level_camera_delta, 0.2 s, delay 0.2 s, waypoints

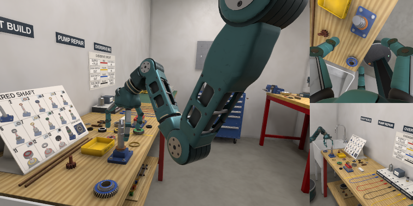R -104 229 654, -12 99 11, 96 14 -26, 109, tips 0 -66 153, 53 31 153, -53 31 153. Base. Camera 381, 1 19 98, 100 -4 0

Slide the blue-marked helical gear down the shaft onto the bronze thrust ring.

R500530410509500510499t500504500i501500500m499500500
